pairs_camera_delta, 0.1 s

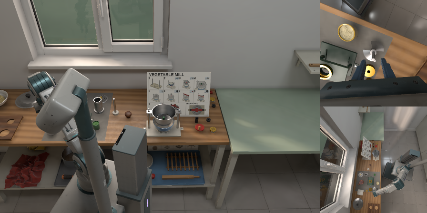R -674 67 1631, -1 75 66, -89 29 -35, 39. Base. Camera 1272, 1 -75 -67

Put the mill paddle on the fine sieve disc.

position x=+0 y=+19 z=+20 rotation rx=+0.0 ry=+0.3 rz=+0.3 | base forward=+0 left=+0 turn_left=+0.0
